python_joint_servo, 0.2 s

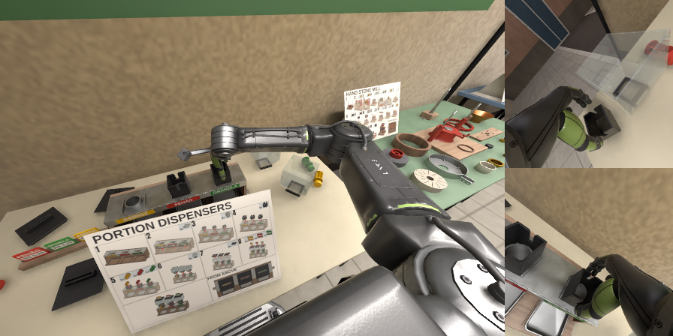R joints 84 30 -87 102 48 -80 74, 541 -76 181, 2 -1 -100, 100 0 2, 68, tips 15 5 124, 24 88 125, 6 89 125, -10 40 66, -21 39 60. L joints 73 112 -104 104 45 -50 87, 238 672 85, -1 0 -100, -35 -94 0, 70, tips 15 -5 124, 24 -89 126, 7 -90 125, -10 -40 66, -21 -39 59. Torso joints 404. Base. Head -21 45. Camera 97 -28 616, 66 -26 -70, -37 -93 0
right.servo_j([1.458, 0.531, -1.514, 1.788, 0.836, -1.399, 1.296])
right.gripper.move(0.068)
right.move_thumb(0.015, 0.005, 0.124)
right.move_index(0.024, 0.088, 0.125)
right.move_middle(0.006, 0.089, 0.125)
right.move_ring(-0.010, 0.040, 0.066)
right.move_little(-0.021, 0.039, 0.060)
left.servo_j([1.273, 1.962, -1.808, 1.823, 0.784, -0.866, 1.526])
left.gripper.move(0.070)
left.move_thumb(0.015, -0.005, 0.124)
left.move_index(0.024, -0.089, 0.126)
left.move_middle(0.007, -0.090, 0.125)
left.move_ring(-0.010, -0.040, 0.066)
left.move_little(-0.021, -0.039, 0.059)
torso.move(0.404)
base.move(0.000, 0.000, 0.000)
head.move(-0.375, 0.782)

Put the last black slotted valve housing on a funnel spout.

right.move_index(0.024, 0.089, 0.125)
left.servo_j([1.271, 1.927, -1.882, 1.793, 0.726, -0.811, 1.609])
left.move_thumb(0.015, -0.004, 0.124)
left.move_index(0.024, -0.090, 0.125)
left.move_ring(-0.010, -0.040, 0.065)
left.move_little(-0.022, -0.039, 0.059)
